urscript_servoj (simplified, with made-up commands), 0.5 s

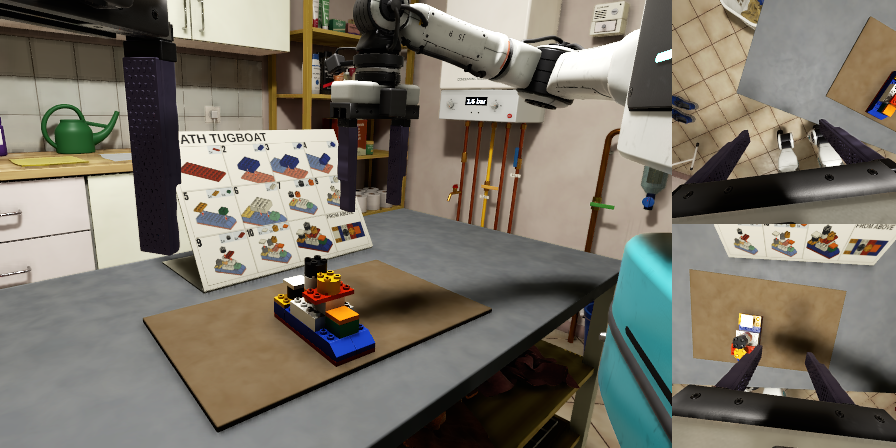R joints 92 76 -77 114 -84 103 -106, 384 -372 185, 0 0 -100, -58 -82 0, 80. L joints 113 29 -95 100 -69 93 -110, 429 99 234, 0 0 -100, 0 -100 0, 128. Torso joints 341. Base. Camera 236 251 318, 30 -92 -26, -95 -32 3
right: servoj([1.5973, 1.3267, -1.3387, 1.9850, -1.4588, 1.8051, -1.8536])
right: rq_move(96)
left: servoj([1.9682, 0.5057, -1.6628, 1.7367, -1.2122, 1.6148, -1.9178])
left: rq_move(0)
set_torso([0.341])
set_base([0.000, 0.000, 0.0000])

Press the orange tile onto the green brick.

halt
